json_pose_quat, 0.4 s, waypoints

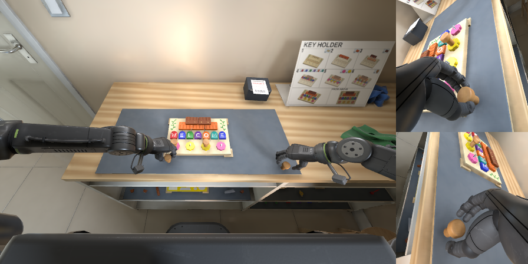R 357 -335 42, -1 -1 -100, 51 86 -1, 41, tips 12 12 104, 20 66 105, 5 66 105, -8 34 56, -18 33 50. L 384 118 45, 0 0 -100, -49 87 0, 20, tips 13 -24 104, 20 -57 105, 5 -57 105, -8 -34 53, -18 -33 48. Base. Head 0 54. Camera 126 -1 569, 59 0 -81, 0 -100 0
{"right": {"position": [0.357, -0.335, 0.042], "rotation": [0.002, -0.266, -0.964, 0.005], "gripper": 0.041, "thumb": [0.012, 0.012, 0.104], "index": [0.020, 0.066, 0.105], "middle": [0.005, 0.066, 0.105], "ring": [-0.008, 0.034, 0.056], "little": [-0.018, 0.033, 0.050]}, "left": {"position": [0.384, 0.118, 0.045], "rotation": [0.001, -0.254, 0.967, 0.000], "gripper": 0.020, "thumb": [0.013, -0.024, 0.104], "index": [0.020, -0.057, 0.105], "middle": [0.005, -0.057, 0.105], "ring": [-0.008, -0.034, 0.053], "little": [-0.018, -0.033, 0.048]}, "base": [0.000, 0.000, 0.000], "head": [0.001, 0.941]}

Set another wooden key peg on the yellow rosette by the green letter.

{"right": {"thumb": [0.013, 0.012, 0.104], "ring": [-0.008, 0.034, 0.055]}, "left": {"position": [0.384, 0.118, 0.098], "gripper": 0.005, "thumb": [0.015, -0.044, 0.097], "index": [0.019, -0.044, 0.102], "middle": [0.004, -0.045, 0.101], "ring": [-0.008, -0.034, 0.051], "little": [-0.017, -0.033, 0.046]}}
